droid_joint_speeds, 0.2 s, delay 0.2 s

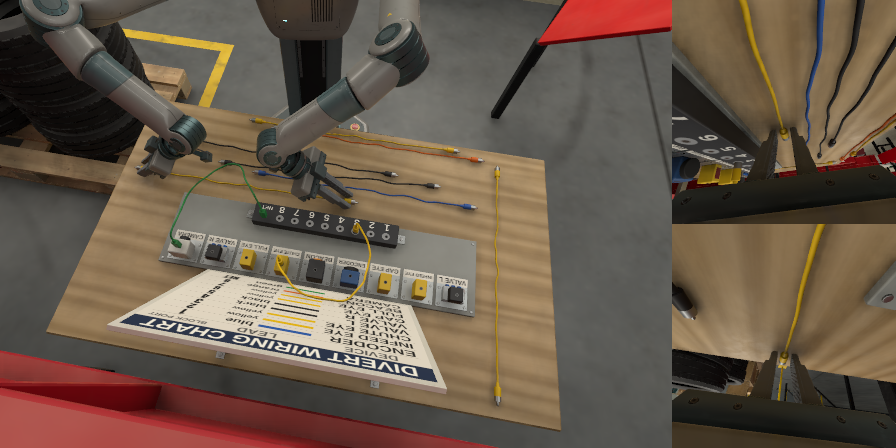R joints 108 44 -130 109 -101 103 -18, 538 -460 877, -11 -70 -71, 99 -16 0, 24. L joints 103 -2 -124 82 -90 99 -25, 646 99 877, 16 69 -71, -97 22 0, 24. Torso joints 632. Base. Camera 1110 37 1773, -40 3 -92, 2 100 2

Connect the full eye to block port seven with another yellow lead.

[0.00, 0.00, 0.00, 0.00, 0.00, 0.00, 0.00, 1.00, 0.00, -0.01, -0.01, 0.00, 0.00, 0.01, 0.01, 1.00, -0.001, 0.000, 0.000, 0.00]
